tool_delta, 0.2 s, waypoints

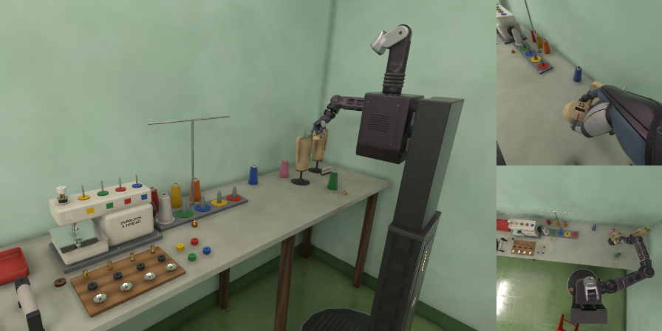R 394 328 1592, 5 86 -51, -88 28 38, 13, tips 13 35 103, 18 85 105, 6 37 52, -8 36 47, -18 35 43. Base. Camera 625, 1 30 95, 100 -5 0

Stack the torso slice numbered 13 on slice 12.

R492530449487509526487t501506498i499494501m500500500r500500500l500499501 B500500500
